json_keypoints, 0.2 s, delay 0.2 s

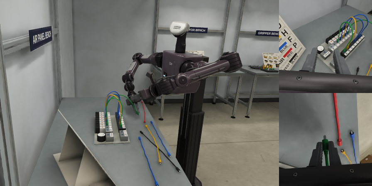R 286 -164 52, -15 55 -82, -77 46 45, 12. L 498 310 346, 44 -76 -47, -87 -50 0, 33. Base. Camera 947 1416 742, -37 -88 -30, -93 38 5
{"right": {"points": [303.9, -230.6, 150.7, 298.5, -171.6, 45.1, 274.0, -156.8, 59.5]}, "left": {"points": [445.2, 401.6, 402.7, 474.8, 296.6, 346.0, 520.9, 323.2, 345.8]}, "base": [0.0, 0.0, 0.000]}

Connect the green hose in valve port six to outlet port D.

{"right": {"points": [311.9, -155.0, 161.2, 350.4, -107.4, 57.4, 338.8, -91.7, 62.3]}, "left": {"points": [445.2, 402.0, 402.5, 474.9, 297.0, 345.9, 520.9, 323.6, 345.7]}, "base": [0.1, -0.1, 0.000]}
